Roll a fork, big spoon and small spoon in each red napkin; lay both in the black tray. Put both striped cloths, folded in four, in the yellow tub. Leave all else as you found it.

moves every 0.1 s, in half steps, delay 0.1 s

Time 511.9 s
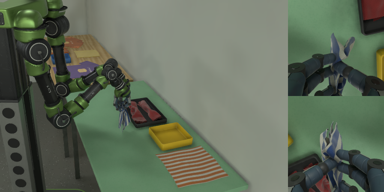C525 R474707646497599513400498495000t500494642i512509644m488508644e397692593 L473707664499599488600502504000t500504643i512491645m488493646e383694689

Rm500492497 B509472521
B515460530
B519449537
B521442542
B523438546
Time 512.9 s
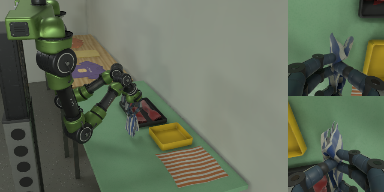C525 R492707629494599511405498470000t500494643i512509644m488507645e429692559 L486707647502599488595502530000t500504643i512491645m488493646e392694649

B511469523
B506482514
hold
hold
hold
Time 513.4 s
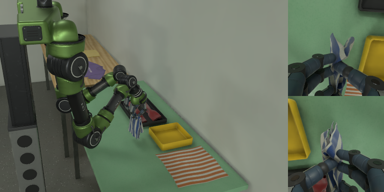C525 R496707626494599511407498465000t500494643i512509644m488507645e440692551 L490707643503599488594502535000t500504643i512491645m488493646e396694638

hold
hold
hold
hold
hold
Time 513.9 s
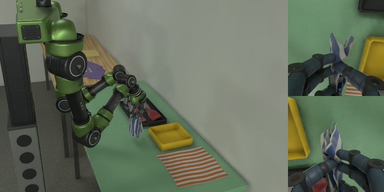C525 R496707626494599511406498465000t500494643i512509644m488507645e440692551 L489707643503599488594502535000t500504643i512491645m488493646e396694638

hold
hold
hold
hold
hold
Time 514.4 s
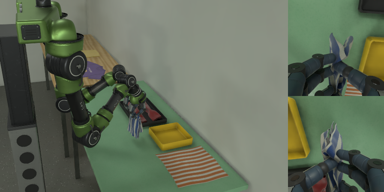C525 R496707626494599511407498465000t500494643i512509644m488507645e440692551 L489707643503599488594502535000t500504643i512491645m488493646e396694638

hold
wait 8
R507500493 L507500493
R515500489 L515500491
R523500486 L523500486
R525502486 L527502486
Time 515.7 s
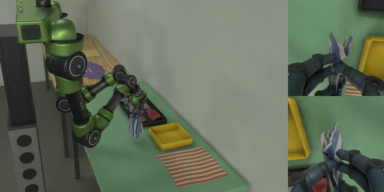C525 R497707626494599511407498465000t500494643i512509644m488507645e440692551 L490707643503599488594502535000t500504643i512491645m488493646e397694638

R527502486 L527502486
R527504486 L527504486
R529504485t500510495 L527504486
R529504487 L529504487
R531506489 L531506489
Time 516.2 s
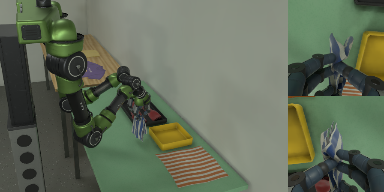C525 R502707623494599511407498465000t500494643i512509644m488507645e441691551 L496707640503599488594502535000t500504643i512491645m488493646e402693638

R531506491 L531506491
R534508493 L534508495
R534510495 L534508497
R536512499 L536512499
R536514501 L538514501500500500500
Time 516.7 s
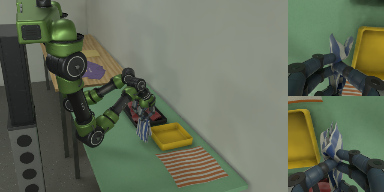C525 R509709622494599511407498465000t500494643i512509644m488507645e444691552 L502709639503599488594502535000t500504643i512491645m488493646e407692638

R538518503 L539518505
R541520507 L541520507
R545524508500500500500 L543522508500500502500
R545526508 L543526510
R545526510498500500500 L545526512
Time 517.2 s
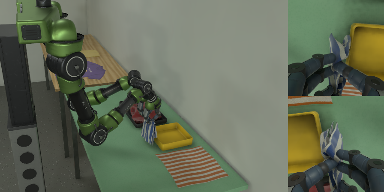C525 R517713622493599511407498465000t500494643i512509644m488507645e447690554 L510713640502599488594503535000t500504643i512491645m488493646e413691638

R545528512 L545528514
R545528514498502502500 L543528514498498500500
R544528516 L544528516498498502500
R544528516500500502500 L544528516
R544530516500500502500 L544530516498500502500
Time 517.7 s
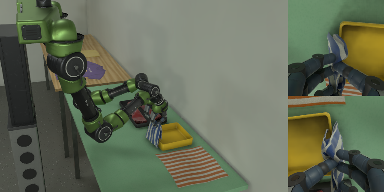C525 R526719625492599509406496465000t500494643i512509644m488507645e453687557 L520719642501599487593504535000t500504643i512491645m488493646e420689639

R541530514500500502500 L542530516
R541530514498500502500 L542530516498500502500
R539530515498500502500 L540530517
R539530515498500502500 L540528517500500502500
R539530515500500504500 L537530515500500504500
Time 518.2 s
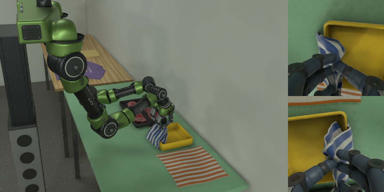C525 R535725628490599509407494465000t500494643i512509644m488507645e459684561 L529725645498599486593506535000t500504643i512491645m488493646e428686640

R537528513 L537528515
R537526513500500502500 L535528513498500502500
R533526513498500502500 L533526513498500502500
R531526513 L531526513
R531526511 L529526514
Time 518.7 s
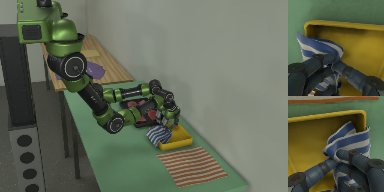C525 R543731631488599508407491465000t500495643i512509644m488507645e466680565 L536731648496599485593509535000t500504643i512491645m488493646e436682642

R529524510500500502500 L529524512500500502500
R529522510 L527522510
R525522508500500502500 L525520510
R525520510 L523520510
R523518508 L521518508498500500500
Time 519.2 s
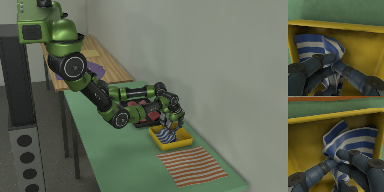C525 R549736633486599508407489465000t500495643i512509644m488507645e472675569 L542736651494599485593511535000t500504643i512491645m488493646e443677643

R521518508500500500500 L521518508
R521518508 L521516508
R519516506500500502500 L519516508500500502500
R519516506 L519516508
R517514507 L517516507
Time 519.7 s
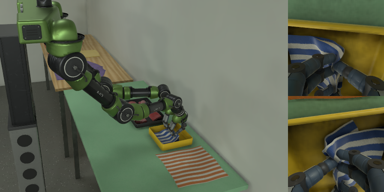C525 R554740635485599507407489465000t500495643i512509644m488507645e477670572 L547740652494599484593512535000t500504643i512491645m488493646e448673644

R512510503 L512510505
hold
hold
hold
hold
